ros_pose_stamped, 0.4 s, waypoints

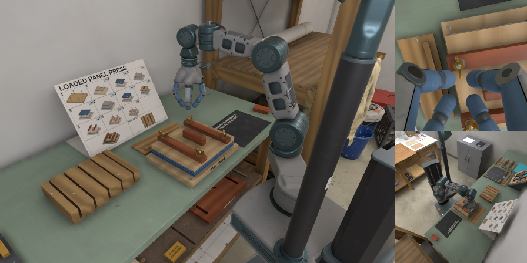R 549 92 174, 0 1 -100, -79 62 1, 26, tips 0 -23 157, 23 0 157, 0 23 157, -23 0 157. Base. Camera -270 623 666, 69 -49 -54, -56 -82 2
pose: {position: {x: 0.5490, y: 0.0919, z: 0.1744}, orientation: {x: 0.437, y: -0.900, z: -0.003, w: 0.000}}
gripper: {position: 0.0261}
thumb: {thumb_x: 0.0000, thumb_y: -0.0225, thumb_z: 0.1569}
index: {index_x: 0.0226, index_y: 0.0000, index_z: 0.1572}
middle: {middle_x: 0.0000, middle_y: 0.0226, middle_z: 0.1575}
ring: {ring_x: -0.0227, ring_y: 0.0000, ring_z: 0.1575}
base: {forward: 0.0000, left: 0.0000, turn_left: 0.000}

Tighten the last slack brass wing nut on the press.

pose: {position: {x: 0.5535, y: 0.0904, z: 0.1746}, orientation: {x: 0.470, y: -0.883, z: -0.002, w: -0.003}}
thumb: {thumb_x: 0.0000, thumb_y: -0.0226, thumb_z: 0.1569}
index: {index_x: 0.0224, index_y: 0.0000, index_z: 0.1572}
middle: {middle_x: 0.0000, middle_y: 0.0221, middle_z: 0.1569}
ring: {ring_x: -0.0228, ring_y: 0.0000, ring_z: 0.1575}
base: {forward: -0.0001, left: 0.0000, turn_left: 0.000}
